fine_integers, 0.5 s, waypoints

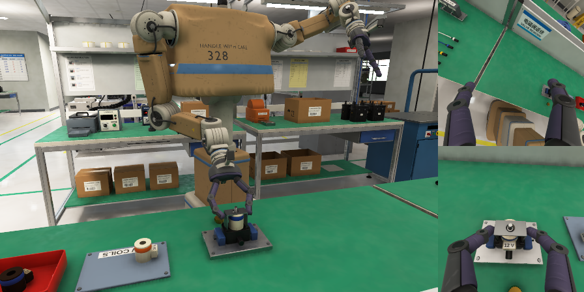R 424 -188 84, 75 -17 -64, -22 -97 0, 55, tips 0 -37 146, 0 35 146. L 369 372 455, 60 -21 -77, 16 -91 37, 126, tips 0 75 146, 0 -74 147. Base. Camera 955 -515 419, -85 46 -25, 47 88 0
42372,-18846,8446,27455,-3097,12819,5543,0,-3746,14576,0,3457,14648,36941,37185,45505,26660,3922,8617,12610,0,7457,14601,0,-7408,14653,0,0,0

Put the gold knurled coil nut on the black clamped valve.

41697,-18673,9620,27478,-3119,12800,7275,0,-4449,14582,0,4457,14648,36942,37151,45526,26665,3917,8634,12610,0,7458,14600,0,-7410,14652,0,29,5
